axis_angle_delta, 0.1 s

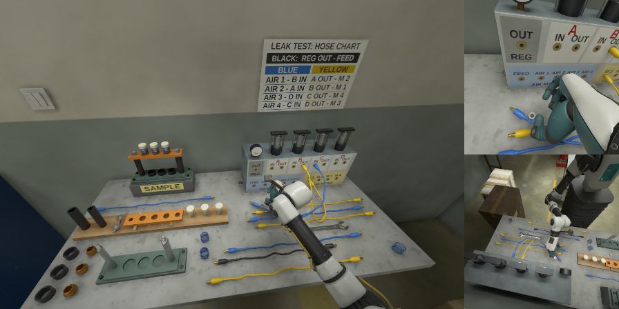R 500 -376 921, 32 31 -89, 73 -68 2, 18, tips 17 24 107, 17 70 108, 7 44 74, -10 41 66, -21 39 60. Base. Head -22 33. Camera 83 -38 1498, 77 -31 -56, -38 -93 0

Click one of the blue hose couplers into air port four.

position: -0.3 0.3 -1.5; rotation: 0.40 -0.30 -0.87 11.0; gripper: 1.8; thumb: 0.0 0.0 0.0; index: -0.1 0.0 0.0; middle: 0.0 0.0 0.0; ring: 0.0 0.0 -0.1; little: 0.0 0.0 -0.1
base: 0.0 0.0 0.0
